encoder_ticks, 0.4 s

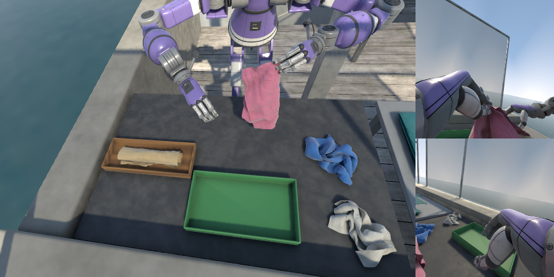R joints 112 60 -79 93 99 -33 15, 633 -179 1040, 17 51 -84, 90 26 34, 46, tips 15 16 124, 21 77 126, 4 78 125, -13 78 122. L joints 103 64 -77 128 165 18 -40, 519 40 1141, 31 -88 -36, -76 0 -65, 0, tips 14 -39 125, 23 -50 126, 5 -50 126, -13 -47 121. Torso joints 397. Base. Camera 1119 -97 1647, -52 -13 -85, -7 99 -11
3319,2727,1144,3101,3169,1669,2215,46,15,16,124,21,77,126,4,78,125,-13,78,122,3215,2776,1177,3500,3924,2251,1592,0,14,-39,125,23,-50,126,5,-50,126,-13,-47,121,397,0,0,2048

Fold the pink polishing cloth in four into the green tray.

3238,2873,1202,3241,3281,1772,2230,54,15,13,124,21,80,126,4,80,125,-13,81,122,3216,2776,1176,3500,3925,2252,1592,0,19,-68,112,19,-32,118,5,-42,121,-13,-47,121,397,0,0,2048
